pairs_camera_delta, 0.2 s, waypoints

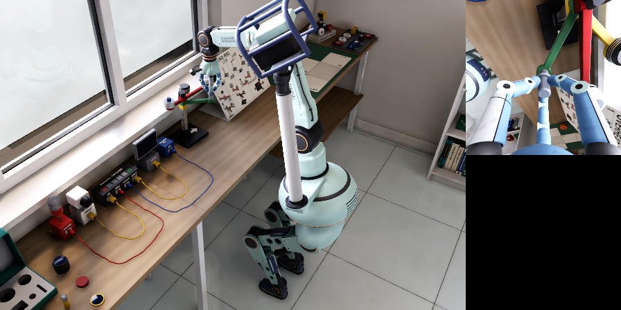R -99 -295 2028, 0 77 64, -11 -63 77, 15, tips 0 -14 146, 13 8 147, -14 8 146. Base. Camera 1309, 0 -78 -63

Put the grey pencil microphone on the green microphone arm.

position x=+0 y=+8 z=+6 rotation rx=-0.1 ry=+0.3 rz=-0.4 grip=-14 thumb thumb_x=+0 thumb_y=+8 thumb_z=-4 index index_x=-12 index_y=-7 index_z=-6 middle middle_x=+11 middle_y=-6 middle_z=-6 | base forward=+0 left=+0 turn_left=+0.0
